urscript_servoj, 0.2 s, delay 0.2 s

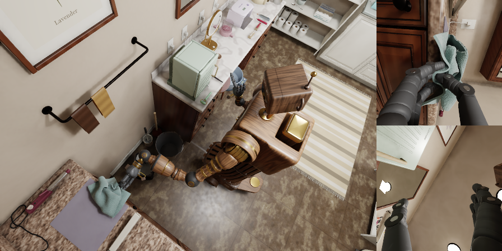R joints -40 16 136 13 58 -47, 314 -254 1057, 43 9 90, -75 58 31, 126, tips 0 -75 145, 23 74 147, 0 74 147, -23 74 147. L joints 17 39 78 -44 -84 -100, 519 754 865, 0 99 -15, 0 15 99, 0, tips 0 1 141, 23 1 144, 0 -15 150, -23 0 145. Torso joints 620. Camera 197 712 2105, 16 -40 -90, -82 -56 10
servoj([-0.6899, 0.2835, 2.3757, 0.2217, 1.0186, -0.8122]) # right
rq_move(0) # right
set_thumb([0.000, -0.075, 0.145]) # right
set_index([0.023, 0.074, 0.147]) # right
set_middle([0.000, 0.074, 0.147]) # right
set_ring([-0.023, 0.074, 0.147]) # right
servoj([0.3045, 0.6762, 1.3681, -0.7598, -1.4704, -1.7367]) # left
rq_move(255) # left
set_thumb([0.000, 0.001, 0.141]) # left
set_index([0.023, 0.001, 0.144]) # left
set_middle([0.000, -0.015, 0.150]) # left
set_ring([-0.023, 0.000, 0.145]) # left
set_torso([0.620])

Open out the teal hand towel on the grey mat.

servoj([-0.6901, 0.2818, 2.3762, 0.2194, 1.0179, -0.8109]) # right
servoj([0.3163, 0.6155, 1.3592, -0.8630, -1.4674, -1.7231]) # left
rq_move(163) # left
set_thumb([0.000, 0.033, 0.145]) # left
set_index([0.023, -0.029, 0.147]) # left
set_middle([0.000, -0.028, 0.146]) # left
set_ring([-0.023, -0.028, 0.146]) # left
